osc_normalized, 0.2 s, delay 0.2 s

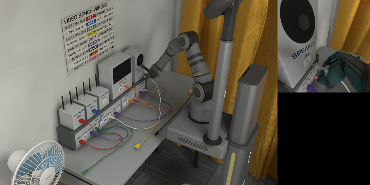R 526 -205 144, 61 0 -79, 0 -100 0, 1, tips 14 28 90, 16 47 92, 6 37 53. Base. Camera -432 1396 1174, 46 -72 -52, -84 -54 0

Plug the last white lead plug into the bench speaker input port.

[0.000, 0.000, 0.000, 0.000, 0.000, 0.000, 1.00, 0.000, 0.000, 0.000, 0.000, 0.000, 0.000, 0.000, 0.000, 0.000, 0.000, 0.000, 0.000]
